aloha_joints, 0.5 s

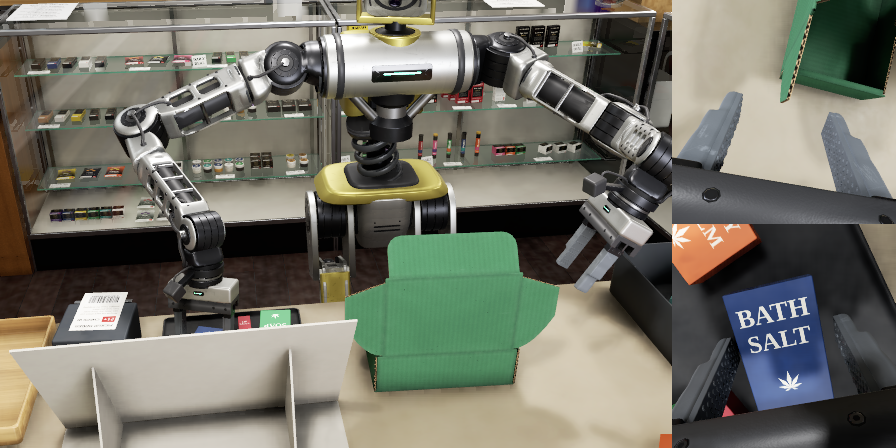R joints 29 71 -50 101 61 -68 49, 405 -404 20, 17 -6 -98, -34 -94 0, 71. L joints 74 31 -55 60 92 -93 -66, 570 170 218, -2 -50 -87, -100 3 0, 60. Torso joints 445. Base. Camera 1477 -344 818, -87 14 -47, 15 99 0
[1.284, 0.538, -0.965, 1.052, 1.609, -1.625, -1.146, 0.55, 0.501, 1.235, -0.866, 1.770, 1.066, -1.192, 0.850, 0.65, 0.445, 0.000, 0.000, 0.000]

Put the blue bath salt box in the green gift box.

[1.284, 0.538, -0.965, 1.052, 1.609, -1.625, -1.146, 0.55, 0.500, 1.236, -0.866, 1.770, 1.068, -1.190, 0.842, 0.40, 0.445, 0.000, 0.000, 0.000]
